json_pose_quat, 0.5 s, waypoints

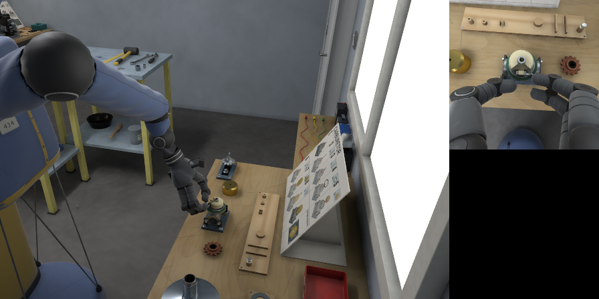R 767 -36 65, 50 -4 -86, -8 -100 0, 24, tips 0 -24 158, 15 22 160, -15 23 160. Base. Camera 943 -959 810, -11 86 -50, 99 14 2
{"arm": {"position": [0.767, -0.036, 0.065], "rotation": [0.010, 0.965, -0.040, 0.261], "gripper": 0.024, "thumb": [0.000, -0.024, 0.158], "index": [0.015, 0.022, 0.160], "middle": [-0.015, 0.023, 0.160]}, "base": [0.000, 0.000, 0.000]}

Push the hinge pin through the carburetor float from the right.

{"arm": {"position": [0.768, -0.029, 0.067], "thumb": [0.000, -0.023, 0.159]}}
